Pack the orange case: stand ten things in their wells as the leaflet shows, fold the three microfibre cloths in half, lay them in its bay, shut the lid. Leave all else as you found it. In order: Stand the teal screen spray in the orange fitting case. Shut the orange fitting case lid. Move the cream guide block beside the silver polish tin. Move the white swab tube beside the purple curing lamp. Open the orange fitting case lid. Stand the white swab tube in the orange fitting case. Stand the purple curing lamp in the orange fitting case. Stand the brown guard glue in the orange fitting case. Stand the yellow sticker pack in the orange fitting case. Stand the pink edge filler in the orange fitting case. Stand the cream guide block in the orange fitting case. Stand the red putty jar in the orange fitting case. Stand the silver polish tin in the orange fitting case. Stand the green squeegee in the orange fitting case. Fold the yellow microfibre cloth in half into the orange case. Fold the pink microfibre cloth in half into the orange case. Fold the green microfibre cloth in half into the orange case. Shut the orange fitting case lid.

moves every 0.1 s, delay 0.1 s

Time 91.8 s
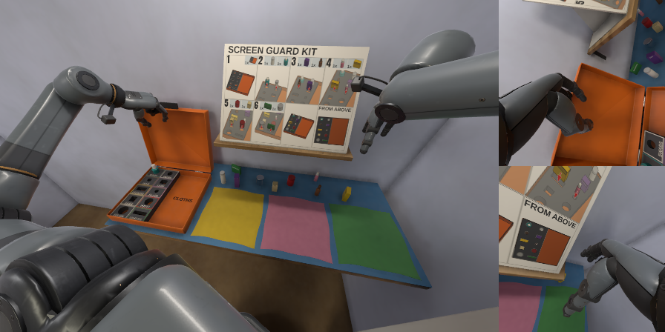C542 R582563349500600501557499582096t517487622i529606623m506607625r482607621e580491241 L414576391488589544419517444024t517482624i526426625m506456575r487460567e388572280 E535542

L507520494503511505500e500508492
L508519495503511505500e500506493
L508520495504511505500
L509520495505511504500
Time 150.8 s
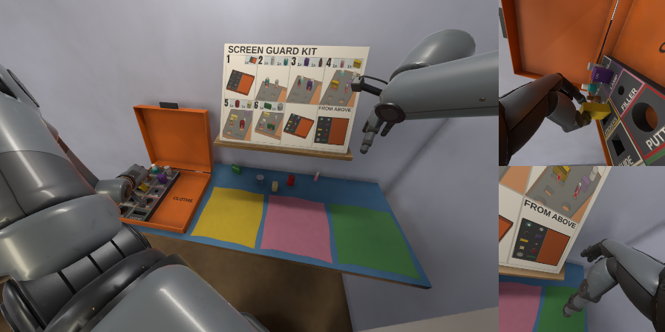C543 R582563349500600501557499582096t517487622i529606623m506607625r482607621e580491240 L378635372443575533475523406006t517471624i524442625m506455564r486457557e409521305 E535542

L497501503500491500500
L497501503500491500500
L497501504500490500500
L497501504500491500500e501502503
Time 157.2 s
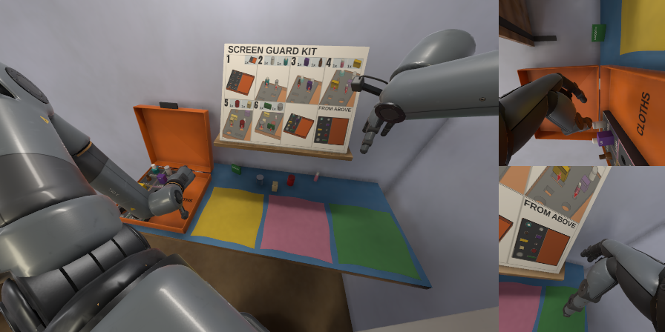C542 R582563349500600501557499582096t517487622i529606623m506607625r482607621e580491240 L431629369442558558440518422019t517478624i526429625m506456575r487460566e409524307 E535542

L543502496500515499500
L542502496500515499500
L543502496500515499500
L543502496500514499500
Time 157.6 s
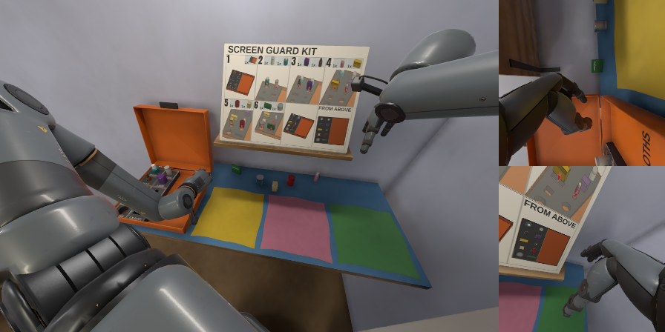C543 R582563349500600501557499582096t517487622i529606623m506607625r482607621e580491240 L451630368457558569424519437019t517478624i526429625m506456575r487460566e404532307 E535542

L543503496500514499500
L543503497500515499500
L543503497500515498500
L543503497500515498500
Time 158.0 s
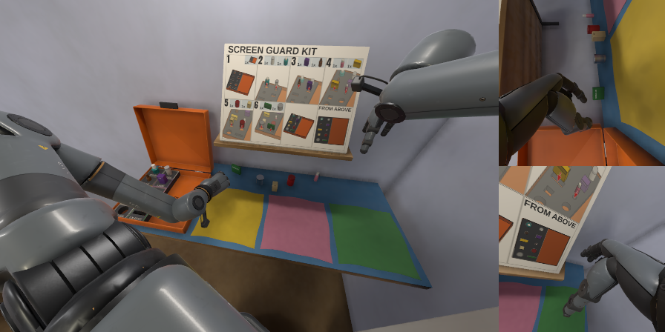C543 R582563349500600501557499582096t517487622i529606623m506607625r482607621e580491240 L471632367474559577413520455019t517478624i526429625m506456575r487460566e399545306 E535542

L543503498500515499500
L543503498501512500500
L544503497501510500500
L545504497502509501500
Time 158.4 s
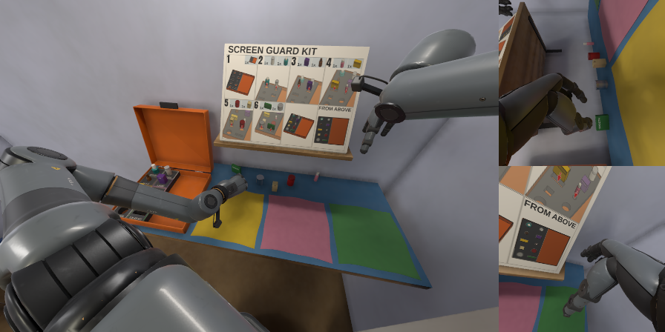C543 R583563349500600501557499582096t517487622i529606623m506607625r482607621e580491240 L490633366489557581406521472019t517478624i526429625m506456575r487460566e398562306 E535542

L546504497502509501500
L547503496502509500500
L547503496502509500500
L546504497502509501500
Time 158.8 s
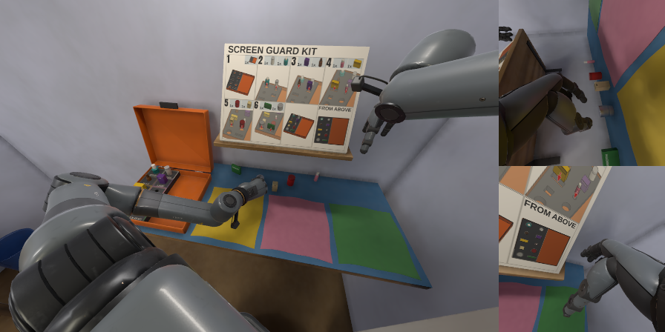C543 R582563349500600501557499582096t517487622i529606623m506607625r482607621e580491240 L509634365498554584403521484019t517478624i526429625m506456575r487460566e403577308 E535542

L546504497502509501500
L546504497502509501500e529522513
L545504498502509500500e529518513
L544504500502509500500
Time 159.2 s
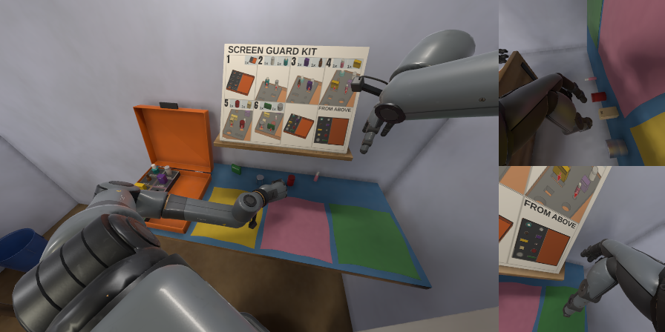C542 R582563349500600501557499582096t517487622i529606623m506607625r482607621e580491240 L532636364510551585402519500019t517478624i526429625m506456575r487460566e418591315 E535542

L543504501502509501500
L542504501502509501500
L540504502502509501500
L537504505502509500500
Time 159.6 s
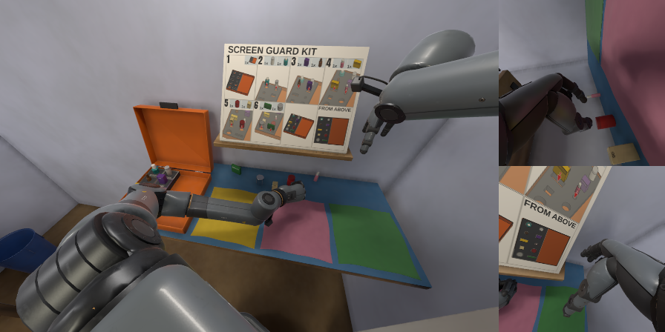C543 R582563349500600501557499582096t517487622i529606623m506607625r482607621e580491240 L551638365520548585402517514019t517478624i526429625m506456575r487460566e432597319 E535542

L536504507502508500500
L536504511498503499500e532505507
L537504516494498497500e537505507
L537504523492495495500e541506504
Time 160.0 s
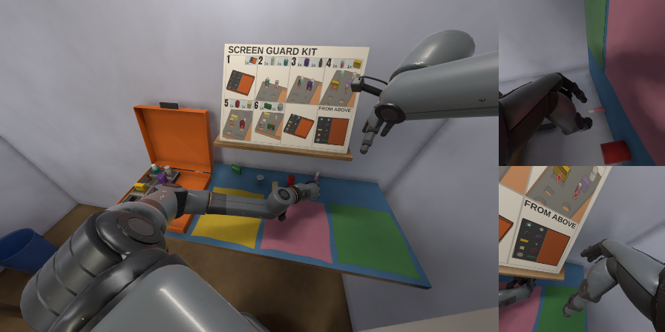C543 R583563349500600501557499582096t517487622i529606623m506607625r482607621e580491240 L565640369526548584404519519019t517478624i526429625m506456575r487460566e442600321 E535542

L536504530491494495500
L531504535490494495500
L525505537491494495500
L516506533495496497500
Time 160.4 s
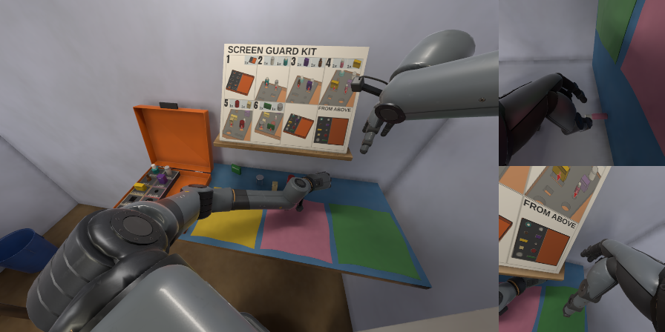C543 R582563349500600501557499582096t517487622i529606623m506607625r482607621e580491240 L581642385522558578404528506019t517478624i526429625m506456575r487460566e465602322 E535542

L509507528
L504506521
L502505514
L501503507
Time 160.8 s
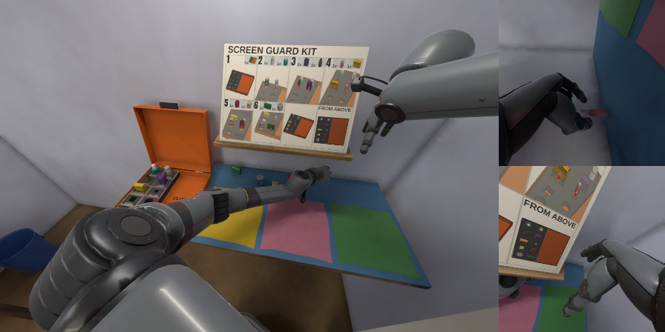C543 R582563349500600501557499582096t517487622i529606623m506607625r482607621e580491240 L584645394522559578404529505019t517478624i526429625m506456575r487460566e475603319 E535542

hold
hold
hold
L500497501t500495500i499506500
L501495503
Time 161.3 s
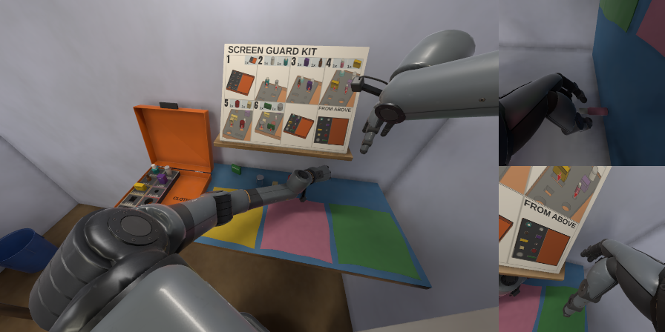C543 R582563349500600501557499582096t517487622i529606623m506607625r482607621e580491241 L584645395522559578404529505017t517477624i526430625m506456575r487460566e476603319 E535542

Lt500495500i499507500
Lt500496500i499507500
Lt500496500i499507500
Lt500496500i499507499
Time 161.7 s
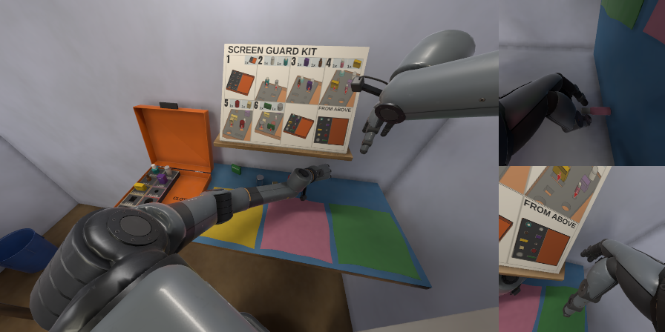C543 R582563349500600501557499582096t517487622i529606623m506607625r482607621e580491240 L585644396522559578404529505007t517471624i525439626m506456575r487460566e476603319 E535542

Lt500496500i499507499
Lt500495500i499506500
Lt500498500
Lt501497499i500503498m500500499
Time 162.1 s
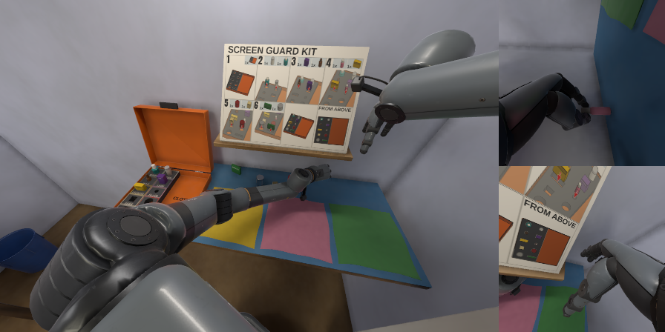C542 R582563349500600501557499582096t517487622i529606623m506607625r482607621e580491240 L585644396522559578404529505002t516468624i524444626m506456575r487460566e476603319 E535542

Lt501494498i499506496m500500497r500500497
Lt501493498
Lt501491498i499507498m500500497r500500497
Lm500500497r500500497
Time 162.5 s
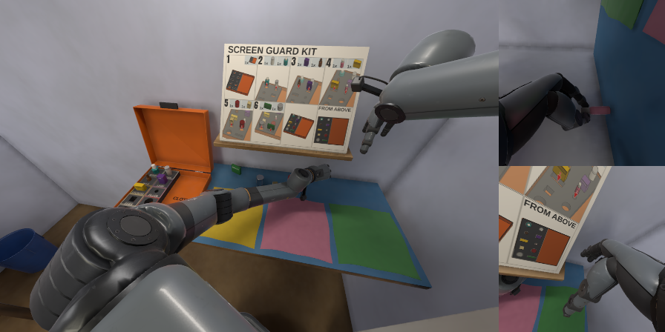C543 R582563349500600501557499582096t517487622i529606623m506607625r482607621e580491240 L585644396522559578404529505000t516467623i524445624m506456572r487460564e476603319 E535542

Lm500500497r500500497
Li499508497m500500497r500500497
hold
Lm500500497r500499498
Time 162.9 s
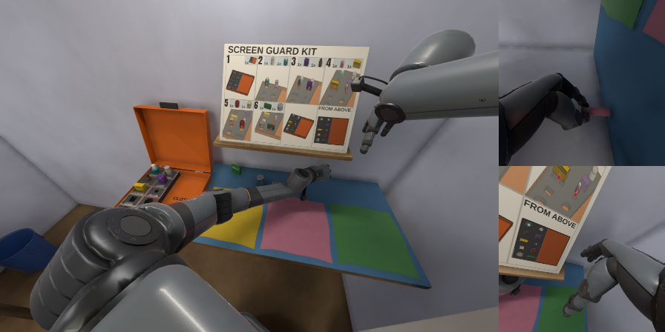C543 R582563349500600501557499582096t517487622i529606623m506607625r482607621e580491240 L585644396522559578404529505000t515467623i524445625m506456569r487460560e476603319 E535542

L500498499
L499494494
L497491488t503493498m500500498r500499499
L492490481500503500500
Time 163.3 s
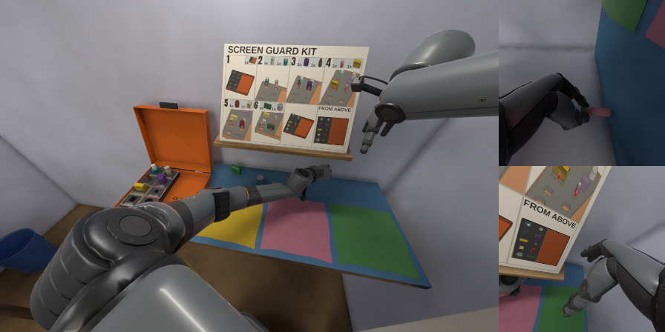C543 R582563349500600501557499582096t517487622i529606623m506607625r482607621e580491240 L584642394522559578404529505000t515467623i524445625m506456566r487459559e474602320 E535542

L488490475501507499500e469496509
L482491471503510499500
L476491469504512499500
L471492469504513499500
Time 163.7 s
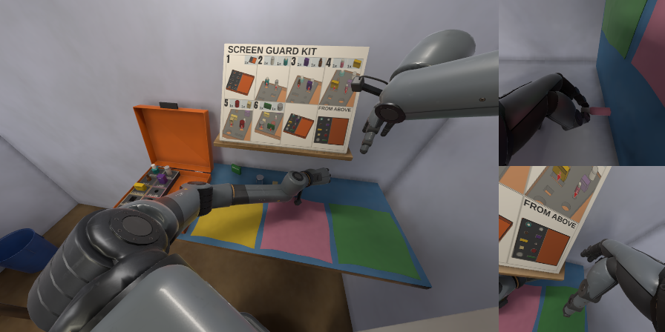C543 R582563349500600501557500582096t517487622i529606623m506607625r482607621e580491240 L577638380533556576406530519000t516467623i524446625m506456565r487458558e456600323 E535542

L469493471503513499500
L468495476503513499500
L468496483503512499500
L468498489502508500500
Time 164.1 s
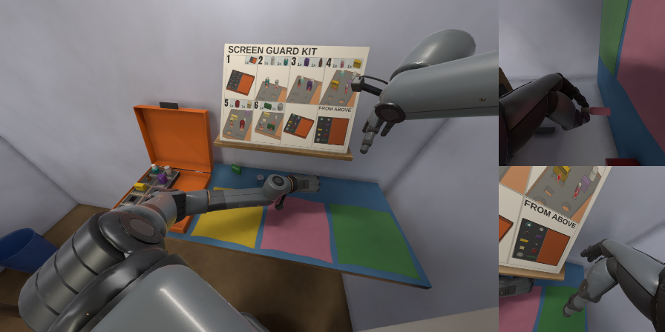C542 R583563349500600501557499582096t517487622i529606623m506607625r482607621e580491241 L564635369548552571412530537000t516467623i524446625m506456565r487458558e438604316 E535542

L468498493
L468498496
L466499498
L464499499500499500500
